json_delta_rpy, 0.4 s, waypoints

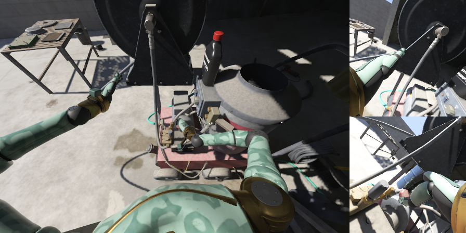R 459 -126 657, 41 7 -91, 89 16 42, 21, tips 12 22 105, 17 55 105, 4 57 105. L 521 63 932, 25 -91 -34, -97 -26 0, 24, tips 47 -87 62, 22 -120 81, 3 -129 86. Head -14 54. Camera 127 -18 1250, 56 -14 -82, -25 -97 0

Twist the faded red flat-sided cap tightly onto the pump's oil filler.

{"right": {"position": {"x": -1.6, "y": -1.9, "z": -17.4}, "rotation": {"roll": -2.6, "pitch": 8.1, "yaw": 6.6}, "grip": 0.08, "thumb": {"thumb_x": 0.7, "thumb_y": 13.3, "thumb_z": -3.3}, "index": {"index_x": -0.4, "index_y": -8.0, "index_z": -2.2}, "middle": {"middle_x": -0.5, "middle_y": -4.9, "middle_z": -1.3}}, "left": {"position": {"x": -0.1, "y": 0.1, "z": 0.0}, "rotation": {"roll": 0.1, "pitch": 0.0, "yaw": 0.0}, "thumb": {"thumb_x": 1.1, "thumb_y": 0.2, "thumb_z": 0.5}, "index": {"index_x": 0.1, "index_y": 0.0, "index_z": 0.0}, "middle": {"middle_x": 0.0, "middle_y": 0.6, "middle_z": 0.6}}}
